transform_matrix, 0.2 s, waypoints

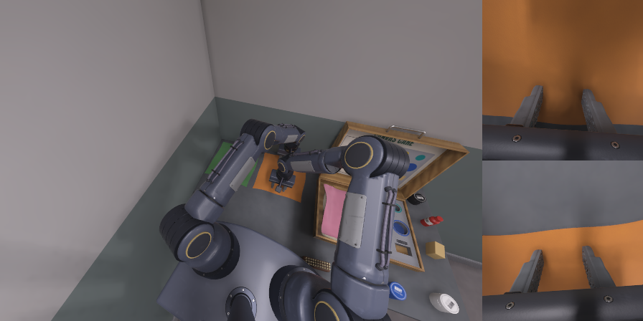R 455 21 15, 0 0 -100, -11 99 0, 48. L 627 38 14, 0 0 -100, -11 99 0, 48. Base. Head 26 54. Camera 40 32 774, 52 25 -81, 44 -90 0
right matrix: -0.994 -0.105 -0.001 0.455 -0.105 0.994 0.000 0.021 0.001 0.000 -1.000 0.015; gripper: 0.048
left matrix: -0.994 -0.110 0.001 0.627 -0.110 0.994 -0.002 0.038 -0.001 -0.002 -1.000 0.014; gripper: 0.048
base: 0.000 0.000 0.000
head: 0.452 0.950

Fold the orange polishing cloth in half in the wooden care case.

right matrix: -0.994 -0.105 -0.001 0.455 -0.105 0.994 0.000 0.020 0.001 0.000 -1.000 0.012
left matrix: -0.994 -0.110 0.001 0.627 -0.110 0.994 -0.002 0.038 0.000 -0.002 -1.000 0.010
